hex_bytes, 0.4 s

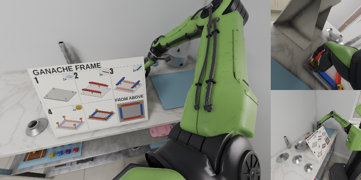R 46 453 499, 0 100 0, -94 0 -34, 15, tips 2 26 125, 27 68 126, 7 44 71, -10 42 64. Base. Head -38 48. Camera 492, 0 74 67, 100 0 0

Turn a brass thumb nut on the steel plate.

800800800800800800FFF88F8A27FC7AC7567DC800800800800800800800800800800800
